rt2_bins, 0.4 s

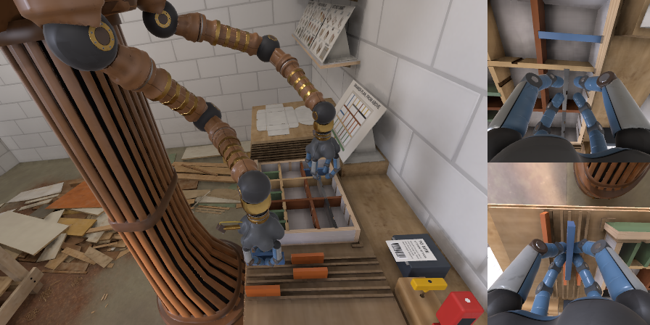R 405 -331 130, 0 0 -100, 68 73 0, 14, tips 0 -16 178, 18 3 178, 2 17 178, -16 -2 177. L 660 71 123, 2 1 -100, 65 76 2, 34, tips 0 27 178, 27 -1 178, 0 -27 178, -26 1 178. Base. Camera 455 -780 793, -12 82 -56, 99 5 -13

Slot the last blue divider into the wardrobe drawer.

0 144 191 144 129 129 176 255 128 128 128 128 127 128 127 129 128 128 129 128 136 180 132 128 129 185 210 128 127 129 128 128 128 128 128 128 128 128 128 128 128 128
